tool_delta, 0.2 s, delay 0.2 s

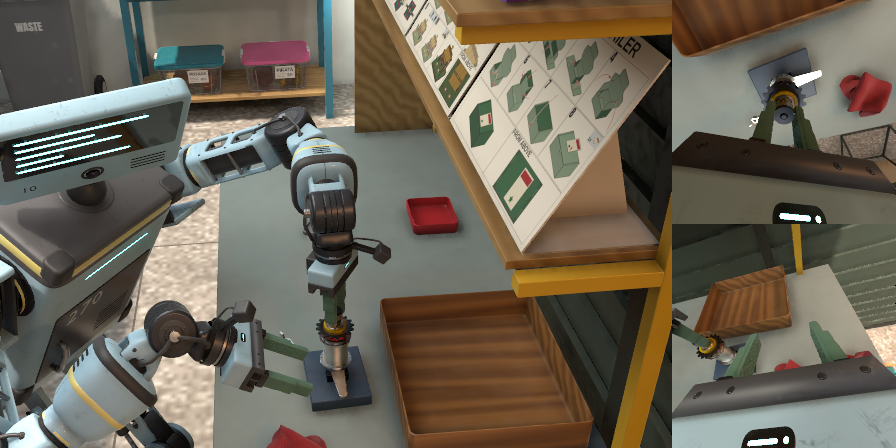R -65 834 919, 86 49 11, 13 1 -99, 69. L -14 894 1136, 1 100 0, -40 0 -92, 24. Base. Camera 1062, -1 53 85, 100 1 0

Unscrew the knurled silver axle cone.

R500500500 L500500499499500393494
